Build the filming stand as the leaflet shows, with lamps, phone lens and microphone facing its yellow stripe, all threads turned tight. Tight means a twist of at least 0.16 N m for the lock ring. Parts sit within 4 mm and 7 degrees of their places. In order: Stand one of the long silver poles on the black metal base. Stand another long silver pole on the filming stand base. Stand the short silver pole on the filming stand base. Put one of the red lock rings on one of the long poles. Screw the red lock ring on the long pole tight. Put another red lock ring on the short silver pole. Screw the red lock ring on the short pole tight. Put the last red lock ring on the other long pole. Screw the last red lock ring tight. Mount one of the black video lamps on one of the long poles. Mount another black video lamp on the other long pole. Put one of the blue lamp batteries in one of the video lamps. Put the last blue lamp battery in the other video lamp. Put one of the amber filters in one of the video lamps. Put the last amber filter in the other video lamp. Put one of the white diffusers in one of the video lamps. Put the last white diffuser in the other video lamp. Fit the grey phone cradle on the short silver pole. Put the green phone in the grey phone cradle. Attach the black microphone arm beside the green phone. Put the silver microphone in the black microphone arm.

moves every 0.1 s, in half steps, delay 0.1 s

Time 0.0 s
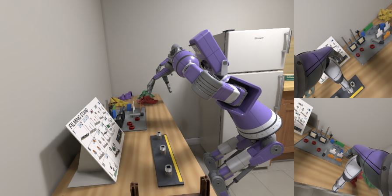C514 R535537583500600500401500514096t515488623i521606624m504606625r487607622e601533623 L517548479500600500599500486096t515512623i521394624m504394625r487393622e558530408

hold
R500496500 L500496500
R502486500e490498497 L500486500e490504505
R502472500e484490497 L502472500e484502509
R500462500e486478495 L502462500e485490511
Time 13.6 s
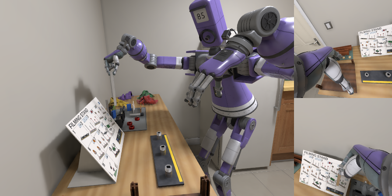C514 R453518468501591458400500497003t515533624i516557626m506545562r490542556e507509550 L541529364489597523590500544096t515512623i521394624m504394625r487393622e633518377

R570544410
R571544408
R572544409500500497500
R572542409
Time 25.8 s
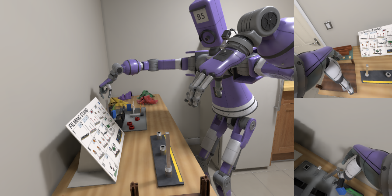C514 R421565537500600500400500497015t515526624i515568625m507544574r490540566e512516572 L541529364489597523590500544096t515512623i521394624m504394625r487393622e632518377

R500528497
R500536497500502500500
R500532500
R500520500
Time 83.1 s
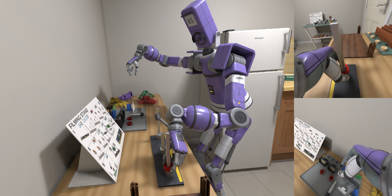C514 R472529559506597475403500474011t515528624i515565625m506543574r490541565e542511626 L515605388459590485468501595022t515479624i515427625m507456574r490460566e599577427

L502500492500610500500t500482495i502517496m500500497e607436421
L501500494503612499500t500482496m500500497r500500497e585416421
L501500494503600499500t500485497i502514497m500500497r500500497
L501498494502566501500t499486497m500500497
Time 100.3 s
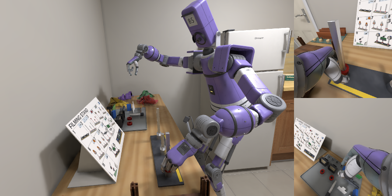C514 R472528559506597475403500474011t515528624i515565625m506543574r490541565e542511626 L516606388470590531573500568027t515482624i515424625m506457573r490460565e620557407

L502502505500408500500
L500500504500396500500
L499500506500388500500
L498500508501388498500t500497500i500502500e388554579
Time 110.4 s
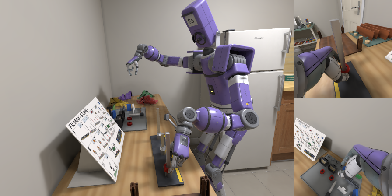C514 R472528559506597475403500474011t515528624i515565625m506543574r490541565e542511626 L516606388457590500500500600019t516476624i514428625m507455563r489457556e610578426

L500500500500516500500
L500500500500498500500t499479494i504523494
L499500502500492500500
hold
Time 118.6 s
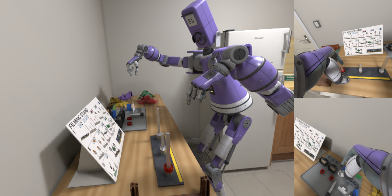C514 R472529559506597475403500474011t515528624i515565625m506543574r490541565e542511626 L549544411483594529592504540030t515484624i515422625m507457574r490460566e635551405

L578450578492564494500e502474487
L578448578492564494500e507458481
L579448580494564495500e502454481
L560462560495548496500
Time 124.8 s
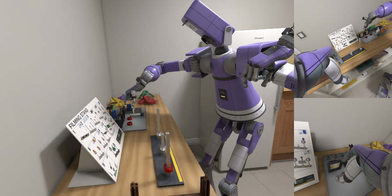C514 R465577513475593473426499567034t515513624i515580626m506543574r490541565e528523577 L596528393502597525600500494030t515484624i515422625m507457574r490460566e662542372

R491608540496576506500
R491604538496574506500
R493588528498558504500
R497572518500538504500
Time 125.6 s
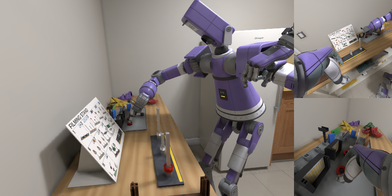C514 R462608525456590495488500599034t515513624i515580626m506543574r490541565e521539561 L596528393502597525600500494030t515484624i515422625m507457574r490460566e662542372

R500512498
R500524498
R500530498
R500526498
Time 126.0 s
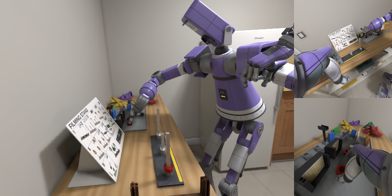C514 R462611525457590495488500599034t515513624i515580626m506543574r490541565e521540560 L596528393502597525600500494030t515484624i515422625m507457574r490460566e662542372

R500516500
hold
hold
Rt500503500i500497500
Rt500509500i500492500
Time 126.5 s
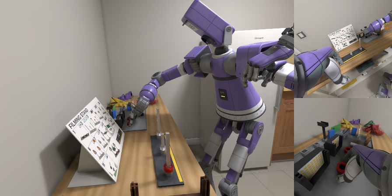C514 R462614525457590495488500599034t515513624i515580626m506543574r490541565e521542559 L596528393502597525600500494030t515484624i515422625m507457574r490460566e662542372

Rt500502500i500497500
Rt501509499i501492499m500500499r500500499
Rt500501500i500497500m500500501r500500501
Rt500503500i499495500
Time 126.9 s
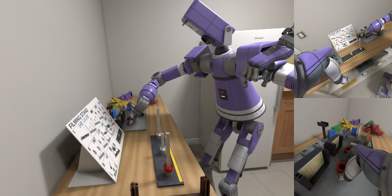C514 R462614525457590495488500599025t515519624i516574625m506543574r490541565e521542559 L596528393502597525600500494030t515484624i515422625m507457574r490460566e662542372

Rt500504500i500495499m500500501
Rt501516497i502484496m500500497r500500497
Rt502527493i503474492
Rt502528491i503474491m500500497
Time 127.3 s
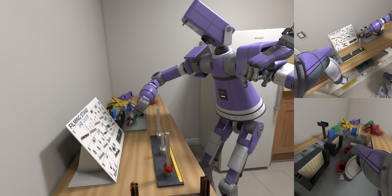C514 R462614525457590495488500599021t515521624i516571625m506543574r490541566e521542559 L596528393502597525600500494030t515484624i515422625m507457574r490460566e662542372

Rt503529491i504472490m500500497r500500497
R500496500t503529491m500500497
R500492500m500500497r500500497
R500484500m500500497r500500497
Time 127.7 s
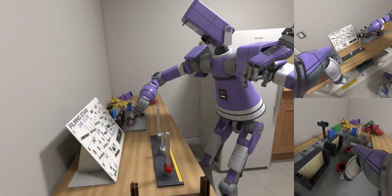C514 R462614525457590495488500599019t515522624i515570625m506543570r490541561e521542559 L596528393502597525600500494030t515484624i515422625m507457574r490460566e662542372

R500482500t503527492i504473491m500500497
R500486500t502526492i503474492m500500497r500501497
Ri503475492m500500497
Rt502525493
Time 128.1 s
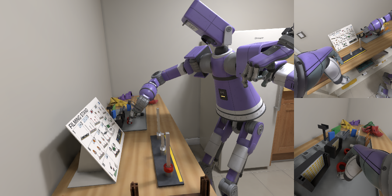C514 R462611525457590495488500599019t515522624i516570625m506543566r490541558e521541560 L596528393502597525600500494030t515484624i515422625m507457574r490460566e662542372

Rt502523494i504477493m500501498r500501499
R500496500t502522494i503478494
R500474500t502521495i503479494m500501499r500501499
R500444500
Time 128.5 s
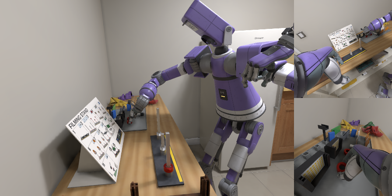C514 R462611525457590495488500599020t515522624i515570625m506544563r490542556e521541560 L596528393502597525600500494030t515484624i515422625m507457574r490460566e662542372

R500416498t502520495i503479494
R500394496
R504396490500498500500
R509406480500496500500e492462504
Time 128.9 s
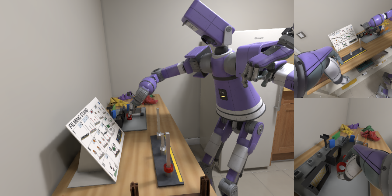C514 R462594524456590495488500599020t515522624i515570625m506545563r490543556e521534564 L596528393502597525600500494030t515484624i515422625m507457574r490460566e662542372

R519422465502494500500
R526436449502492500500e483476481
R536452429500488500500e475472465
R545462412500486500500e468462451
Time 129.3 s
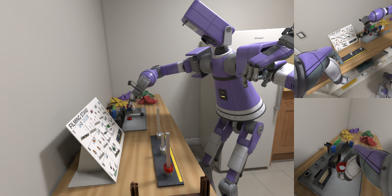C514 R465577517456590493483499599020t515522624i515570625m506545563r490543556e519528563 L596528393502597525600500494030t515484624i515422625m507457574r490460566e662542372

R553476402500484498500e466458437
R555480396500482498500e465448423
R555486396500482500500e469444413
R556486394500482500500e473434405
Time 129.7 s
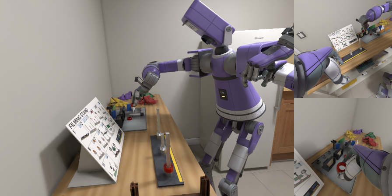C514 R476571497458590488472500596020t515522624i515570625m506545563r490543556e512519550 L596528393502597525600500494030t515484624i515422625m507457574r490460566e662542372

R555486398500482498500e483428399
R555486400500482498500e494426394
R555482398500484500500e508420386
R557484396500484500500e518424385
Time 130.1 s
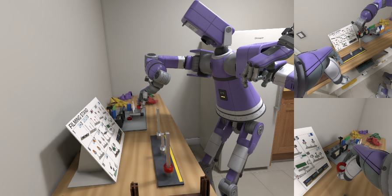C514 R487568475459590483459499591020t515522624i515570625m506545563r490543556e508504529 L596528393502597525600500494030t515484624i515422625m507457574r490460566e662542372

R555486398500482498500e528440389
R555486400500482498500e527466403
R555486398500482500500t501521494e529488409
R555488398500482498500e529500415
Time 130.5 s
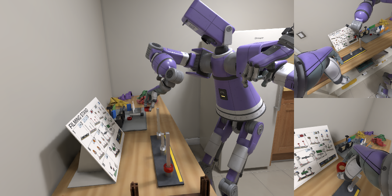C514 R499564453461590478449499586020t515522624i515570625m506545563r490543556e513492505 L596528393502597525600500494030t515484624i515422625m507457574r490460566e662542372

R551494404498482500500e531504423
R545506416498484500500t502522494i503478493
R534526435498488500500
R522542453500492500500
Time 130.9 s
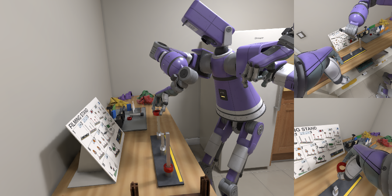C514 R510564433464590474439499579020t514523624i515570625m506545563r490543556e519493488 L596528393502597525600500494030t515484624i515422625m507457574r490460566e662542372

R513564476e501560474
R506576490e490582490
R502572500498498500500e490570498
R500556502t503523494i504477494e494552500
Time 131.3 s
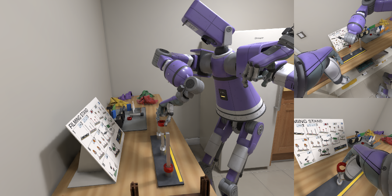C514 R513576426465590473436499577020t514523624i514570625m506545563r490543556e520505481 L596528393502597525600500494030t515484624i515422625m507457574r490460566e662542372

R500532500e498532500
hold
hold
Rt503521495i503479494
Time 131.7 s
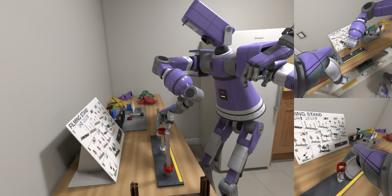C514 R513584426465590472435499576020t514523624i515570626m506545563r490543556e520512481 L596528393501597525600500494030t515484624i515422625m507457574r490460566e662542372

Rt502519495i502481494
R500504502t502518496i502481495
R500508502i502482495
R500510502t503520495i503481495
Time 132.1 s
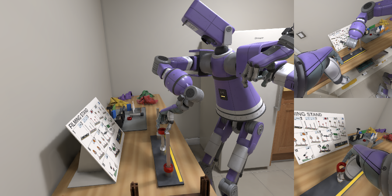C514 R513584426466590472435499576020t514522624i515570625m506545563r490543556e520512481 L596528393502597525600500494030t515484624i515422625m507457574r490460566e662542372

R500510500500502500500
R500510500
R500512500t503521495i502479494
R500510502t503522494
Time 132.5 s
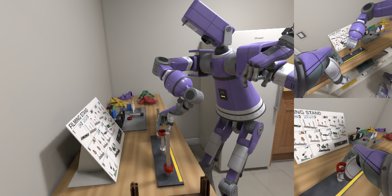C514 R513586426465590472436499577020t515522624i516570626m506545563r490543556e520514481 L596528393502597525600500494030t515484624i515422625m507457574r490460566e662542372

R500510502i502478493
R500510500
R500510500e498518502
R500506500
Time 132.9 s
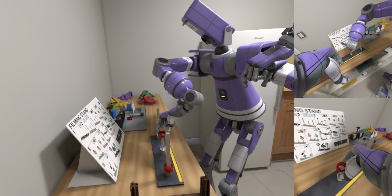C514 R513588427465590472436499577020t515522624i515570625m506545563r490543556e520515480 L596528393502597525600500494030t515484624i515422625m507457574r490460566e662542372

Rt502522494i503479494
hold
R500500500
R500502500500498500500
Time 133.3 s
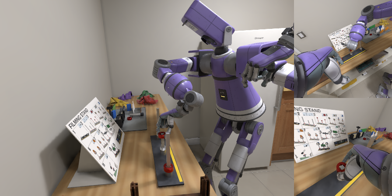C514 R513589426465590472436499577020t515522624i516570625m506545563r490543556e520517481 L596528393502597525600500494030t515484624i515422625m507457574r490460566e662542372

R500506500500484500500
R498512502500468500500
R496518502500452500500
R496524502500440500500
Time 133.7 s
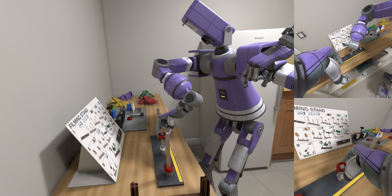C514 R513591426469590468427499569020t515522624i516570625m506545563r490543556e518516483 L596528393502597525600500494030t515484624i515422625m507457574r490460566e662542372

R496526502500434500500e468506563
R496526502500432498500e465524579
R496528502500434498500e469522579
R496528502500438500500
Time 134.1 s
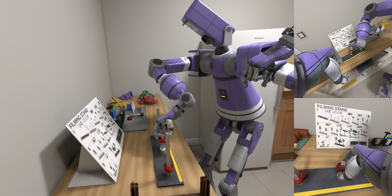C514 R513596426486590458404499529020t515522624i516570625m506545563r490543556e512517495 L596528393501597525600500494030t515484624i515422625m507457574r490460566e662542372

R498524500498456500500
R498522500498476500500
R498516500500490500500
hold
